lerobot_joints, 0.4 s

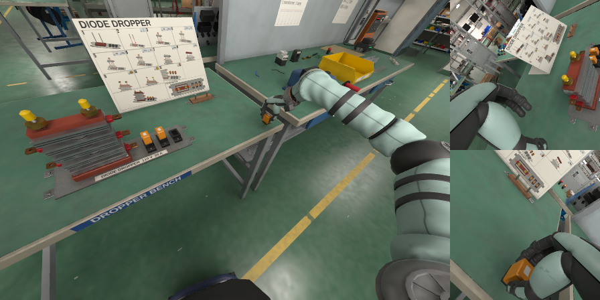R joints 66 78 -38 87 102 -71 25, 643 -365 41, 0 0 -100, 95 31 0, 22, tips 13 21 105, 20 56 105, 5 56 105. L joints 146 108 -86 104 141 -107 53, 466 369 321, 0 0 -100, -98 20 0, 42, tips 13 -12 104, 20 -66 105, 5 -67 105. Torso joints 121. Base. Camera 234 -27 398, 60 -25 -76, -29 -95 9
{"right_j1.pos": 66.4, "right_j2.pos": 77.9, "right_j3.pos": -38.5, "right_j4.pos": 87.0, "right_j5.pos": 102.0, "right_j6.pos": -71.1, "right_j7.pos": 25.3, "right_grip.pos": 27, "right_thumb_x.pos": 13.1, "right_thumb_y.pos": 21.3, "right_thumb_z.pos": 104.6, "right_index_x.pos": 19.9, "right_index_y.pos": 56.1, "right_index_z.pos": 105.2, "right_middle_x.pos": 4.6, "right_middle_y.pos": 55.8, "right_middle_z.pos": 105.2, "left_j1.pos": 146.0, "left_j2.pos": 107.7, "left_j3.pos": -86.4, "left_j4.pos": 104.0, "left_j5.pos": 141.2, "left_j6.pos": -107.3, "left_j7.pos": 52.8, "left_grip.pos": 52, "left_thumb_x.pos": 12.9, "left_thumb_y.pos": -11.7, "left_thumb_z.pos": 104.1, "left_index_x.pos": 20.2, "left_index_y.pos": -66.4, "left_index_z.pos": 105.2, "left_middle_x.pos": 5.3, "left_middle_y.pos": -66.6, "left_middle_z.pos": 105.0, "t1.pos": 120.9, "forward.pos": 0.0, "left.pos": 0.0, "turn_left.pos": 0.0}

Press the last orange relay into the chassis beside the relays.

{"right_j1.pos": 75.0, "right_j2.pos": 74.8, "right_j3.pos": -41.4, "right_j4.pos": 91.8, "right_j5.pos": 100.4, "right_j6.pos": -78.7, "right_j7.pos": 38.3, "right_grip.pos": 9, "right_thumb_x.pos": 15.9, "right_thumb_y.pos": 48.5, "right_thumb_z.pos": 94.1, "right_index_x.pos": 18.3, "right_index_y.pos": 41.7, "right_index_z.pos": 100.4, "right_middle_x.pos": 4.3, "right_middle_y.pos": 41.4, "right_middle_z.pos": 99.4, "left_j1.pos": 146.0, "left_j2.pos": 107.7, "left_j3.pos": -86.5, "left_j4.pos": 103.9, "left_j5.pos": 141.1, "left_j6.pos": -107.3, "left_j7.pos": 52.8, "left_grip.pos": 53, "left_thumb_x.pos": 12.6, "left_thumb_y.pos": -11.3, "left_thumb_z.pos": 104.3, "left_index_x.pos": 20.2, "left_index_y.pos": -67.3, "left_index_z.pos": 105.1, "left_middle_x.pos": 4.7, "left_middle_y.pos": -66.9, "left_middle_z.pos": 104.9, "t1.pos": 120.9, "forward.pos": 0.0, "left.pos": 0.0, "turn_left.pos": 0.0}
